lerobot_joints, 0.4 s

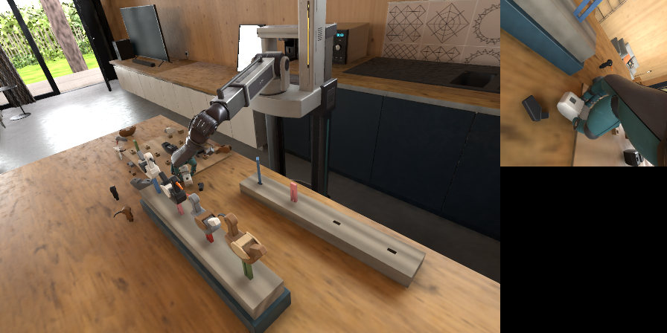R joints -15 85 114 -36 -66 45, 707 75 957, -10 -22 -97, 90 -43 0, 26, tips 15 28 122, 24 69 123, 6 68 123, -8 30 73, -17 31 63. Torso joints 709. Base. Camera 1155 899 1541, -59 -60 -54, -66 74 -11
{"j1.pos": -14.9, "j2.pos": 84.7, "j3.pos": 113.6, "j4.pos": -35.8, "j5.pos": -66.2, "j6.pos": 45.3, "grip.pos": 28, "thumb_x.pos": 15.4, "thumb_y.pos": 27.8, "thumb_z.pos": 122.1, "index_x.pos": 23.6, "index_y.pos": 68.7, "index_z.pos": 122.7, "middle_x.pos": 6.2, "middle_y.pos": 68.2, "middle_z.pos": 122.8, "ring_x.pos": -8.2, "ring_y.pos": 29.7, "ring_z.pos": 72.8, "little_x.pos": -16.5, "little_y.pos": 31.2, "little_z.pos": 63.4, "t1.pos": 709.3, "forward.pos": 0.0, "left.pos": 0.0, "turn_left.pos": 0.0}

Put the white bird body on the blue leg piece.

{"j1.pos": -14.8, "j2.pos": 85.0, "j3.pos": 112.7, "j4.pos": -35.7, "j5.pos": -66.4, "j6.pos": 45.1, "grip.pos": 12, "thumb_x.pos": 16.0, "thumb_y.pos": 40.6, "thumb_z.pos": 118.2, "index_x.pos": 23.3, "index_y.pos": 63.2, "index_z.pos": 121.9, "middle_x.pos": 6.1, "middle_y.pos": 60.7, "middle_z.pos": 120.8, "ring_x.pos": -8.2, "ring_y.pos": 28.2, "ring_z.pos": 67.2, "little_x.pos": -15.8, "little_y.pos": 30.7, "little_z.pos": 58.5, "t1.pos": 709.4, "forward.pos": 0.0, "left.pos": 0.0, "turn_left.pos": 0.0}
